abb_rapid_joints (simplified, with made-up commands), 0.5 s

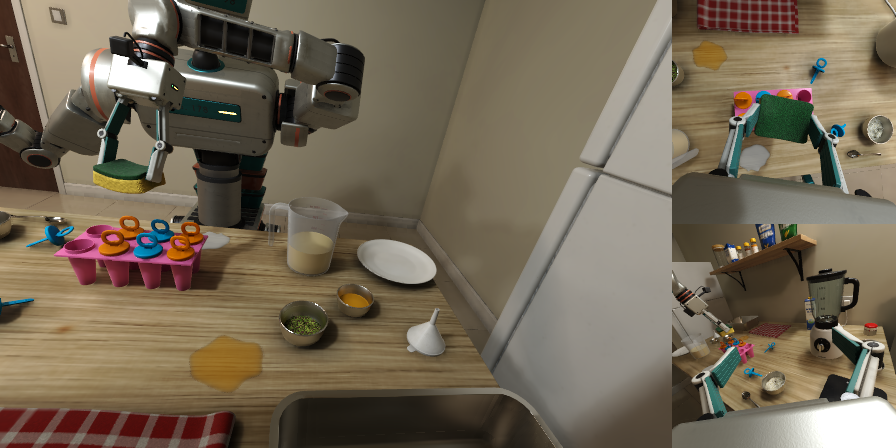R joints 9 43 68 126 -92 84 -52, 488 -494 288, 84 54 -7, 54 -84 3, 144. L joints 136 16 -89 97 121 -102 -81, 645 0 211, 40 -11 -91, -26 -97 1, 79. Torso joints 128. Camera 1195 282 404, -89 15 -43, 9 98 15
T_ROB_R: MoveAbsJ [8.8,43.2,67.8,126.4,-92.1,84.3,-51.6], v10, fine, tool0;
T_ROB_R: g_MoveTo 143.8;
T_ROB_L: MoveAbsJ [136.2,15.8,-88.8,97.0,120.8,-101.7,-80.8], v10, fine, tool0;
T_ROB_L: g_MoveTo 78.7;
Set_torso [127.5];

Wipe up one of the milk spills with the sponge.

T_ROB_R: MoveAbsJ [8.8,43.2,67.8,126.4,-92.2,84.3,-51.5], v10, fine, tool0;
T_ROB_R: g_MoveTo 144.0;
T_ROB_L: MoveAbsJ [136.6,12.7,-95.9,116.7,114.6,-96.9,-55.3], v300, fine, tool0;
T_ROB_L: g_MoveTo 76.9;
